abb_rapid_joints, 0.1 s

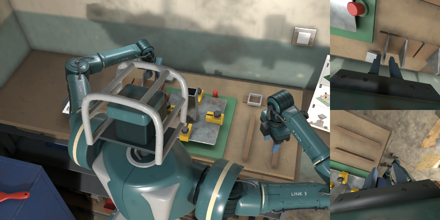R joints 78 64 -61 123 -84 108 103, 364 -267 222, 0 0 -100, -70 -71 0, 44. L joints 94 48 -106 77 -95 66 -138, 597 336 107, 27 5 -96, -19 98 0, 24. Torso joints 484. Base. Camera -409 -383 1280, 54 37 -76, 47 -88 -9
T_ROB_R: MoveAbsJ [77.5,64.3,-60.9,123.3,-84.4,107.7,103.0], vmax, fine, tool0;
T_ROB_R: g_MoveTo 44.0;
T_ROB_L: MoveAbsJ [94.1,47.8,-106.4,76.7,-94.8,65.7,-137.6], vmax, fine, tool0;
T_ROB_L: g_MoveTo 23.7;
Set_torso [484.3];
Set_base [0.0,0.0,0.0];

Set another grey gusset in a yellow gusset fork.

T_ROB_L: MoveAbsJ [94.2,47.7,-106.5,76.8,-95.2,65.8,-137.4], vmax, fine, tool0;
Set_base [0.0,-0.1,0.0];
